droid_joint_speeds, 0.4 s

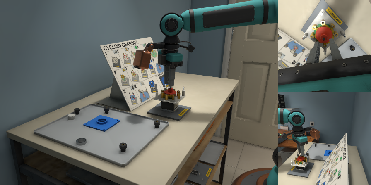R joints -35 -5 103 0 82 -30, 507 313 130, 1 0 -100, -90 43 -1, 27. Base. Camera -6 1088 399, 62 -72 -32, -76 -65 0

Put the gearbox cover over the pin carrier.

[-0.17, 0.33, -0.36, 0.00, 0.03, 0.29, 0.69, 0.000, 0.000, 0.000]
